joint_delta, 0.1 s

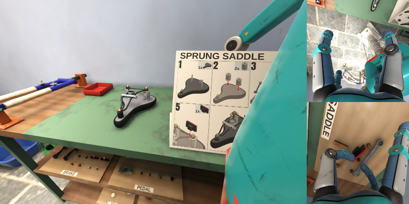R joints 50 116 -101 96 -63 43 -128, 201 -683 66, 0 0 -100, 25 -97 0, 23, tips 0 -18 111, 95 0 110, 0 18 111, -96 0 109. L joints 134 21 -82 43 -51 113 -32, 420 -9 525, 0 0 -100, 0 -100 0, 126, tips 0 73 123, 73 0 123, 0 -73 123, -73 0 123. Torso joints 516. Base. Head -49 29. Camera 136 -68 277, 58 -66 -48, -75 -66 0

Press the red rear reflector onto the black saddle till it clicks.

R497496498499498495495501t500500500i502500498m500500500r500500500 B500500500
